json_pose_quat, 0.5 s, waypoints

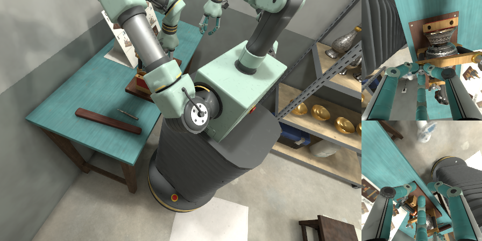R 386 -337 1030, 0 0 -100, -76 65 0, 28, tips 0 -22 147, 19 11 147, -19 11 147. L 366 -21 985, 0 0 -100, 73 69 0, 15, tips 0 13 148, 14 -8 147, -14 -9 147. Base. Camera -83 478 1522, 27 -50 -83, -71 -68 18
{"right": {"position": [0.386, -0.337, 1.030], "rotation": [0.001, -0.421, 0.907, -0.002], "gripper": 0.028, "thumb": [0.000, -0.022, 0.147], "index": [0.019, 0.011, 0.147], "middle": [-0.019, 0.011, 0.147]}, "left": {"position": [0.366, -0.021, 0.985], "rotation": [0.001, 0.396, 0.918, 0.001], "gripper": 0.015, "thumb": [0.000, 0.013, 0.148], "index": [0.014, -0.008, 0.147], "middle": [-0.014, -0.009, 0.147]}, "base": [0.000, 0.000, 0.000]}

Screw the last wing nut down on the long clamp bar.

{"right": {"position": [0.385, -0.338, 1.030], "thumb": [0.000, -0.021, 0.146], "index": [0.018, 0.010, 0.146]}, "left": {"position": [0.365, -0.023, 0.985], "rotation": [0.000, 0.858, 0.514, 0.001], "gripper": 0.000, "thumb": [0.000, -0.004, 0.139], "index": [-0.005, 0.002, 0.136], "middle": [0.004, 0.003, 0.136]}}
